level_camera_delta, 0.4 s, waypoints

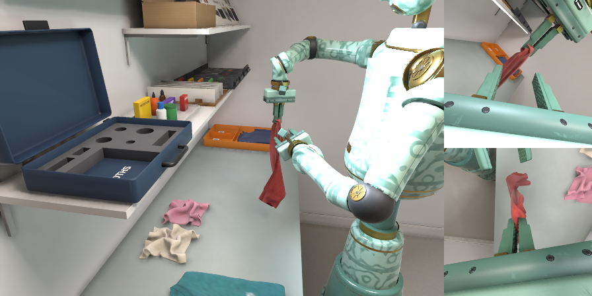R 216 358 1155, 0 100 -1, -99 0 -17, 5. L 227 391 1063, -16 0 99, 86 -50 14, 51. Base. Camera 1606, 0 38 92, 100 0 0

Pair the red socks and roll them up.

R499503493500500499499 L500500500490500558500 B500500500
